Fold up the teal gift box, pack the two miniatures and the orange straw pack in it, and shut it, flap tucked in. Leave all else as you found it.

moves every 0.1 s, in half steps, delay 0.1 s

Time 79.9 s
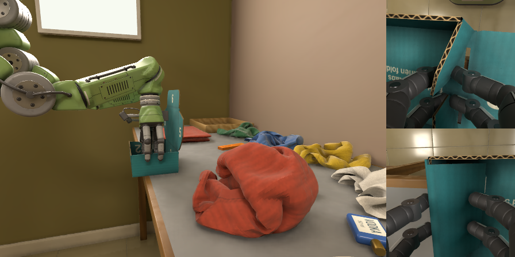C509 R470550419506598479473522594038t518474647i518528647m482527647r482473647e407503385 L458559462499594467468531589000t518506645i518493646m482493646r482505644e384505464

R502506499486500496500t500504499i500493498m500494499r500506499
R500504494t500507498i500488497m500489497r500510497
R502502493503500500500
R503502492t500508498i500489498m500490498r500511497
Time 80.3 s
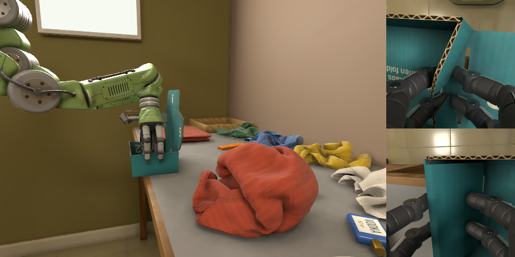C509 R470550418510594467474534590031t519476646i518523646m482524646r482476646e407503388 L458559462499594467468531589000t518506645i518493646m482493646r482505644e384505464

R503502492t500507498i500492498r500510497
R503502492501500502500t500508498i500490498m500492499r500512497
R503500492t500508498i500489497m500490497r500512496
R502500493503500500500t500508498i500488496m500488496r500512496
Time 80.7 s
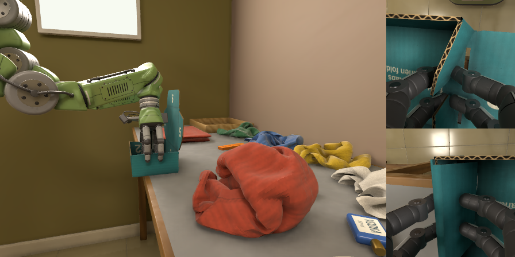C509 R470550417509595469474532591018t519483645i518517645m482517645r482483645e407503387 L458559462499594467468531589000t518506645i518493646m482493646r482505644e384505464

Ri500485495m500486495r500512496
Rt500508497i500484494m500485494r500513495
Rt500508497i500483493m500484494r500514495
Rt500509496i500481492m500483493r500515494
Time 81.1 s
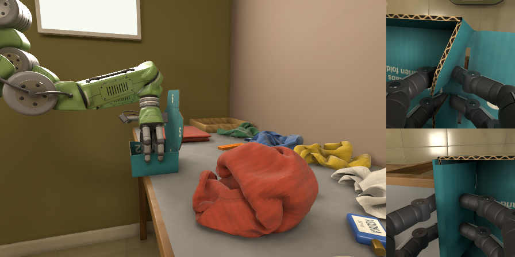C509 R470550416509595471473530591016t519485645i518517645m482516645r482485645e407503386 L458559462499594467468531589000t518506645i518493646m482492646r482505644e384505464

Rt500510496i500480492m500482493r500516494
Rt500511495i500480491m500481491r500517492
Rt500512495i500479490m500481491r500519492
R502502499t500512495i500481491m500482492
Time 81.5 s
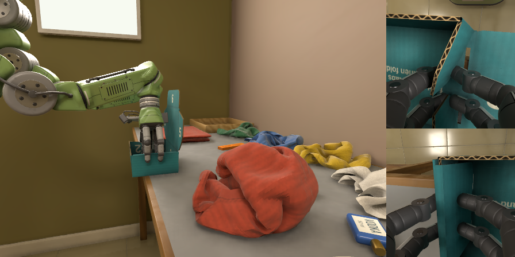C509 R470550416509595471474530592012t519486645i518514645m482514645r482486645e407503386 L458559462499594467468531589000t518506645i518493646m482493646r482505644e384505464

Ri500485493m500487494
Rm500489496
hold
Ri500487494
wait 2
Rt500507496i500489495m500491496r500513494
Rt500505498i500492497m500494498r500510496
R500506500t500504499i500495498m500496499r500508497
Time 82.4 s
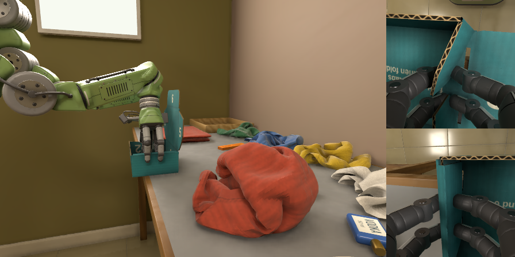C509 R471550416509595471474531591005t519488644i518509643m482509643r482488644e407504386 L458559462499594467468531589000t518506645i518493646m482493646r482505644e384505464

R499510498t500503499i500496499m500498499r500506498
R497514497t500502499i500497499m500499500r500506498
R496520495i500498499m499500500r500505498
R498522494t500502499i500499500
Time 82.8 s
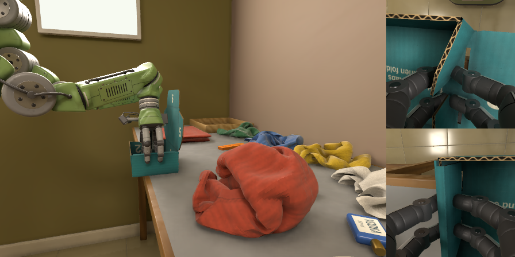C509 R470551416510595471474531591006t519487644i518509643m482510643r482487644e406504385 L458559462499594467468531589000t518506645i518492646m482493646r482505644e384505464

R499522496m500500501r500504498
R500520497t500501500i500499501r500504499
R500520497r500503499
R500518497
